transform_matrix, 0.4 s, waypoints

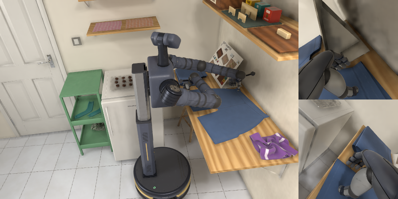R 261 265 30, 0 2 -100, -19 98 2, 59, tips 15 10 124, 21 84 126, 4 84 125, -12 85 122, -26 84 111. L 664 219 57, 16 6 -98, 4 -100 -6, 60, tips 15 -9 124, 21 -84 126, 4 -84 125, -12 -85 122, -26 -84 111. Base. Camera -54 -1277 1103, 0 81 -59, 100 -5 -7
right matrix: -0.982 -0.189 -0.002 0.261 -0.189 0.982 0.019 0.265 -0.002 0.019 -1.000 0.030; gripper: 0.059; thumb: 0.015 0.010 0.124; index: 0.021 0.084 0.126; middle: 0.004 0.084 0.125; ring: -0.012 0.085 0.122; little: -0.026 0.084 0.111
left matrix: 0.986 0.038 0.163 0.664 0.028 -0.998 0.065 0.219 0.165 -0.059 -0.985 0.057; gripper: 0.060; thumb: 0.015 -0.009 0.124; index: 0.021 -0.084 0.126; middle: 0.004 -0.084 0.125; ring: -0.012 -0.085 0.122; little: -0.026 -0.084 0.111
base: 0.000 0.000 0.000

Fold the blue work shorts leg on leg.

right matrix: -0.982 -0.189 -0.002 0.262 -0.189 0.982 0.019 0.264 -0.002 0.019 -1.000 0.029; little: -0.027 0.087 0.109
left matrix: 0.986 0.035 0.165 0.674 0.025 -0.998 0.065 0.226 0.166 -0.060 -0.984 0.029; little: -0.027 -0.087 0.109
